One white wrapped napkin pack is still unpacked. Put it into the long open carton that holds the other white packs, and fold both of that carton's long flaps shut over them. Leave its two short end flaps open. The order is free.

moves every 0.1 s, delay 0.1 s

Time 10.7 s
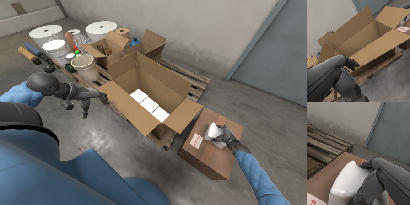C554 R606681315478594526558491581089t517498624i529602625m506604624r481614616e584596221 L431611321490598486443483420096t517513622i529394623m506393625r482393621e371568251

R496499495t500522502i499484503m500491501
R496490494t500525502i499480502m500487501
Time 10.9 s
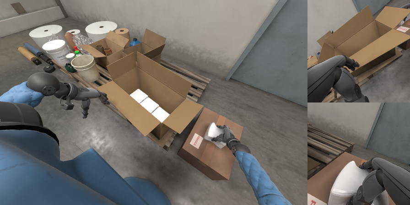C554 R606681315478594526558491581087t517499625i529601625m506603624r481614617e584596221 L431612321490598485443483420096t517513622i529394624m506393625r482393621e371568251

R496478495t500523502i499481501m500487500
R496466498499499500500t501522502i499483501m500488500r500499501e513501478
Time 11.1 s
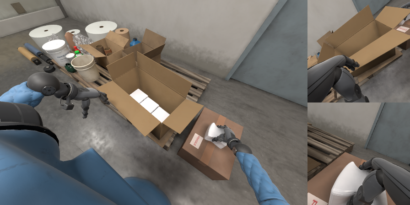C554 R605678314478594525558492581084t516499625i528598626m506601625r481613617e584597217 L431611321490598485443482420096t517513622i529394624m506393625r482393621e371568251

R496456501500497499500t501521502i499487501
R494452500500496499500r500499501
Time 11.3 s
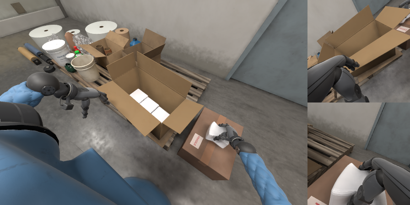C554 R604670314478594525557492581082t516499625i528595625m506600625r481613617e587598212 L431611321490598485443483420096t517513622i529394623m506393625r482393621e371568250

R493450501500495499500t501520502r500498501
R493449501500494498500m500491500
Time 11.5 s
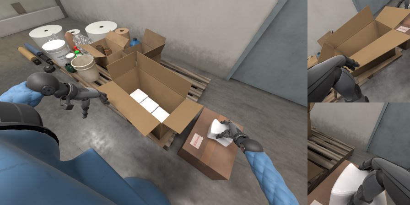C554 R603660314479595524555491583082t516499625i528595625m506600625r481613617e590597208 L431611321490598486443483420096t517513622i529394624m506393625r482393621e371568250

R493449502500494498500r500497501
R493450502500494499500i499489501
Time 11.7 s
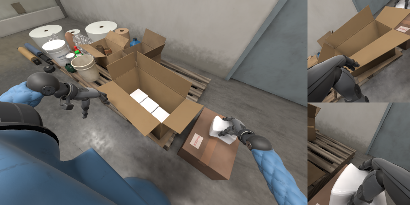C554 R601649315479595523551490586082t516499625i528595625m506600625r481612618e594595205 L431611321490598485443483420096t517513622i529394624m506393625r482393621e371568250

R493450502500494499500e516485501
R493449502500495498500t502520502e516483503
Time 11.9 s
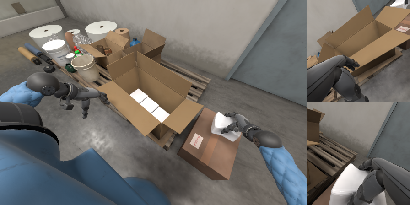C554 R600638315479595522547490588082t516499625i528595625m506600625r482612618e597593204 L431611321490598485443483420096t517513622i529394624m506393625r482393621e371568250

R493453501500495498500
R494460501500495499500
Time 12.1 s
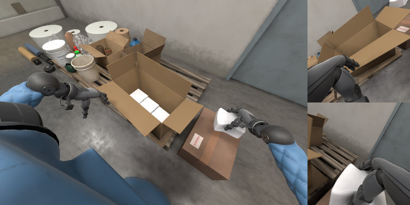C554 R598628316480596521544489589082t516499625i528595625m506600625r482612618e601589205 L431611321490598485443483420096t517513622i529394623m506393625r482393621e371568250

R497473501
R499487500500499500500
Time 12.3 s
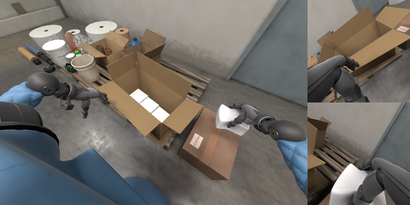C554 R597620316480596521540489591082t516499625i528595625m506600625r482611618e603587206 L431611321490598485443483420096t517513622i529394624m506393625r482393621e371568251

hold
hold
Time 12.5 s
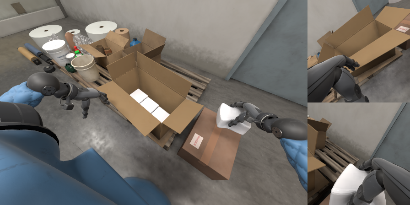C554 R597619316480596520540489591082t516499625i528595625m506600625r482611618e604586206 L431611321490598485443483420096t517513622i529394624m506393625r482393621e371568250

hold
R495487501500498499500 L490502506504501497500
R489475503500496499500 L480507513508501493500
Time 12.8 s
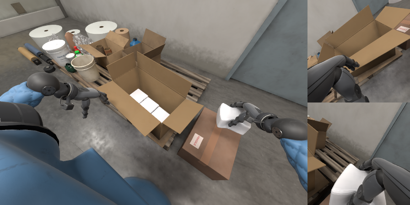C554 R597618316480596520540489591082t516499625i528595625m506600625r482611618e604586206 L431611322491599486442484420096t517513622i529394623m506393625r482393621e371568250

R483462505501494498500 L474510517511501491500
R478456506500492497500 L472511519513501490500
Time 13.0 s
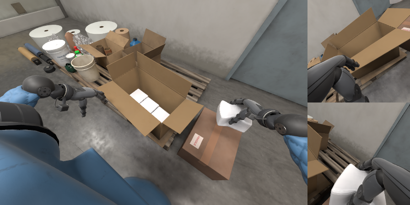C554 R594612317480596520536488592082t516499625i528595625m506600625r482611618e605584208 L426614325497600493441493420096t517513622i529394623m506393625r482393621e372569245

R470457508500490496500 L471512519514501489500
R462464511500489496500 L473513517514502489500
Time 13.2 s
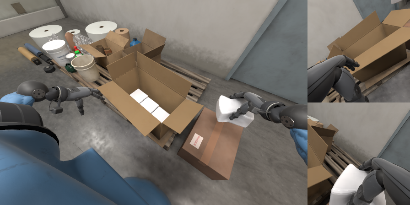C554 R588602319482597519530487595082t516499625i528595625m506600625r482611618e606581211 L420617330505600503440506420096t517513622i529394623m506393625r482393621e374570240

R457473514500488496500e494487531 L476512515514502489500
R453479516500487496500 L479513513514501489500
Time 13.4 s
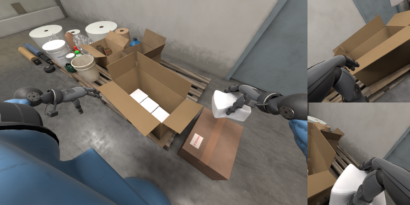C554 R580595321483597517521486597082t516499625i528595625m506600625r482611618e605579217 L415620334514598513440519423096t517513622i529394623m506393625r482393621e377572236

R452485516500487496500 L483513510514501489500
R450490517500486495500 L486513508514501490500
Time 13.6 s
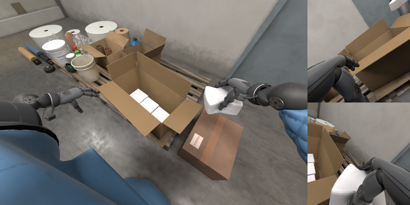C554 R569591325485598516511486598082t516499625i528595625m506600625r482611618e603576224 L411622337523595523442532425096t517513622i529394623m506393625r482393621e380577234

R450493517500486495500 L489513506514501490500
R449495517500487496500 L493513504513502489500
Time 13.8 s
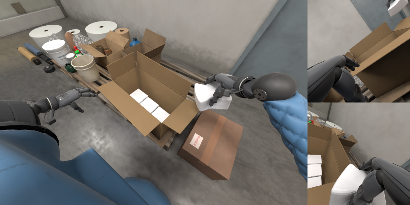C554 R558590329487598514499486599082t516499625i528595625m506600625r482611618e599574231 L408625339530589533444545430096t517513622i529394623m506393625r482393621e385583234

R450496517500487496500 L496513502513502489500
R450498517501487496500 L499514500514502490500
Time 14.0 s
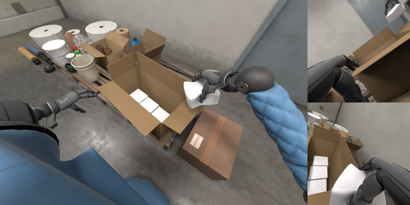C554 R547590333489599512489487599082t516499625i528595625m506600625r482611618e593573238 L407628341539583541448556436096t517513622i529394623m506393625r482393621e392590235

R450498517501487496500e471488528 L503514497514502490500
R450500517500488495500e473481528 L506514495513501489500
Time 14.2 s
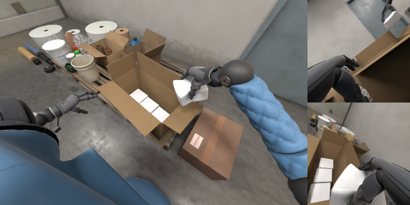C554 R536590336491599511479487597082t516499625i528595625m506600625r482611618e587571244 L407631341546574549452567444096t517513622i529394623m506393625r482393621e398596237

R451504517501488495500e476474526 L509515494513501489500
R454511516501488496500e477472523 L512518493513502489500
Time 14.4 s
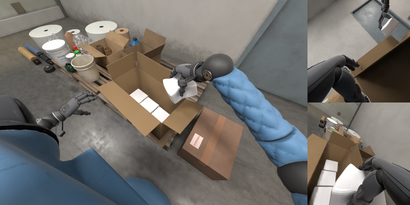C554 R525590340494599510469488594082t516499625i528595625m506600625r482611618e581567250 L409634340552565556458576451096t517513622i529394623m506393625r482393621e403600239

R461521513500490497500e477476519 L514526493513502490500
R469532510500492498500e478484514 L515534494511501491500
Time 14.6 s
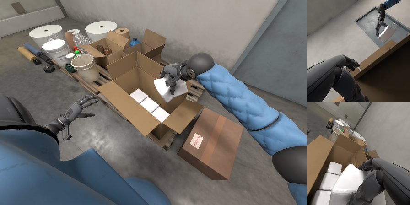C554 R515594344497599510460489591082t516499625i528595625m506600625r482611618e576560256 L412639339558554561464584460096t517513622i529394623m506393625r482393621e408604242

R481540507501495499500e482498507 L512532498507501494500
R492544504501498500500e484513501 L507524501503501498500
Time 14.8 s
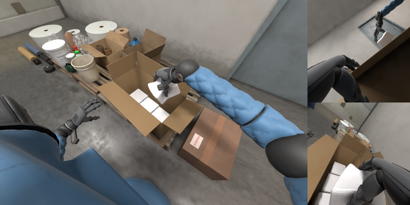C554 R509602346498600510455491589082t516499625i528595625m506600625r482611618e571556259 L416647338561545565469589467096t517513622i529394623m506393625r482393621e412607248

R498547501e486522497 L503512501
R500547499e485524495 L501503500
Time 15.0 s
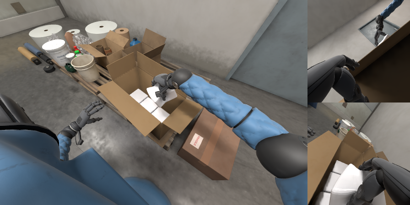C554 R508612347498600510454490588082t516499625i528595625m506600625r482611618e568558259 L417651338562543566470590469096t517513622i529394623m506393625r482393621e413608254

R501546498e483526493
R500544496
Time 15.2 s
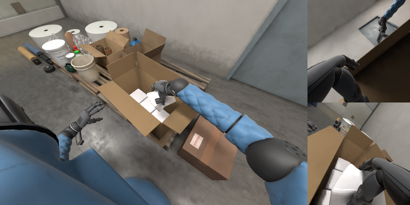C554 R508623347498599510454490589082t516499625i528595625m506600625r482611618e565563258 L417652338562543565470590469096t517513622i529394623m506393625r482393621e413608255

R499542494
R500540493
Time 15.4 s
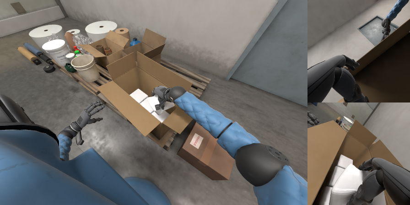C554 R508633346497600510455490589082t516499625i528595625m506600625r482611618e561569257 L417652338562544565470590469096t517513622i529394623m506393625r482393621e413608255

R499538492
R500536491
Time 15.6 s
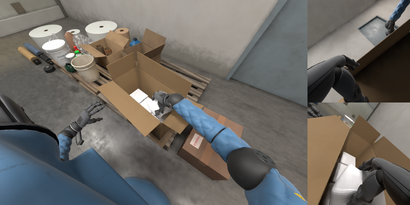C554 R508642345497599510454490588082t516499625i528595625m506600625r482611618e557573255 L417652338562544565470590469096t517513622i529394623m506393625r482393621e413608255

R499530491
R499525492
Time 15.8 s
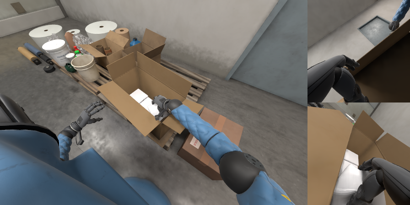C554 R508651344497599510455490589082t516499625i528595625m506600625r482611618e554577254 L417652338562544565470590469096t517513622i529394623m506393625r482393621e413608255

R499519494
R500514495t501519502m500492500
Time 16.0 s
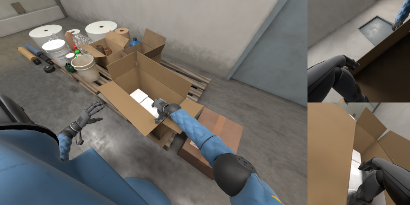C554 R507656342497599510454490588082t516499625i528595625m506600625r482611618e550579252 L417652338562544565470590469096t517513622i529394623m506393625r482393621e413608255

R500506496t500507501i500499499m500500498r500502499
Rt500485495i502516494m500514494r499508495
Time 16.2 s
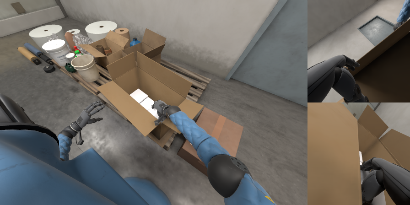C554 R507659342497599510455490588083t516499625i528595625m506600625r482611618e547580252 L417652338562544565470590469096t517513622i529394623m506393625r482393621e413608255

R501498498t500473488i503525488m500517492r499512493
Rt501476488i502522488m500519490r499510493
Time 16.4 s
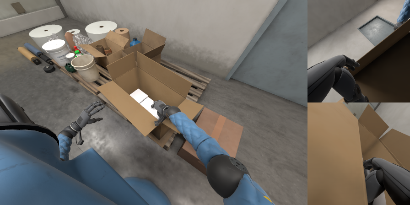C554 R507660342497599510455490588096t516487622i529607621m506610621r481617615e546580252 L417652338562544565470590468096t517513622i529394623m506393625r482393621e413608255

Rt501483489i502516490m500514492r499506495
Rt500491495i501505497m500508496r500502498
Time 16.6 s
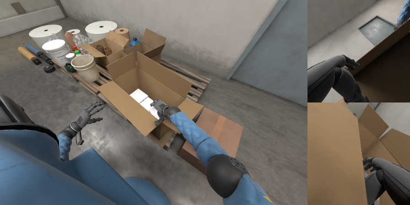C554 R507660342497599510455490589096t517477616i531622613m506621615r480623611e546580252 L417652338562544565470590469096t517513622i529394623m506393625r482393621e413608255

Rt499492496m500501500
Ri500497502
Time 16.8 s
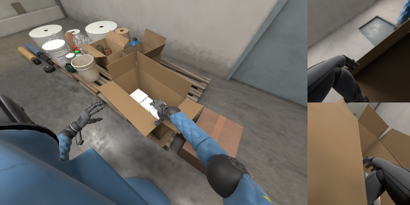C554 R507660342497599510455490589096t517472615i531625611m506626612r480624609e546580252 L417652338562544565470590469096t517513622i529394623m506393625r482393621e413608255

Rm500498501
hold
hold
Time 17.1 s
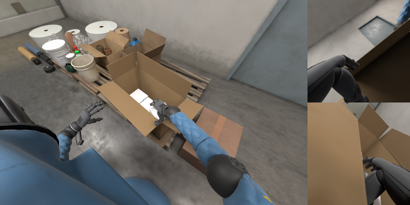C554 R507660342497599510455490589096t517469612i531623612m506624614r480624609e546580252 L417652338562544565470590469096t517513622i529394623m506393625r482393621e413608255

hold
Rt500500499
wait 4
R500497497 L500497499
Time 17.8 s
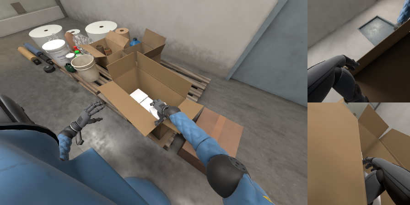C554 R507660342497599510455490589096t517469612i531623612m506624614r480624609e546580252 L417652338562544565470590469096t517513622i529394623m506393625r482393621e413608255

hold
hold
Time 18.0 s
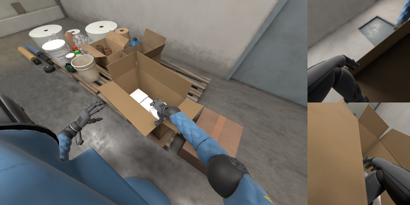C554 R507660342497599510455490588096t517469612i531623612m506624614r480624609e546580252 L417651338562544565470590469096t517513622i529394623m506393625r482393621e413608254

L500498499
hold
R500495498
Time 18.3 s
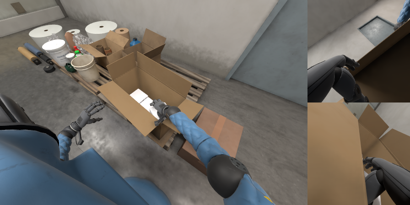C554 R507660342497599510455490588096t517469612i531623612m506624614r480624609e546580252 L417651338562544565470590469096t517513622i529394623m506393625r482393621e413608254

R500486498
R500475498t500501502i500498502m500497502r500497502
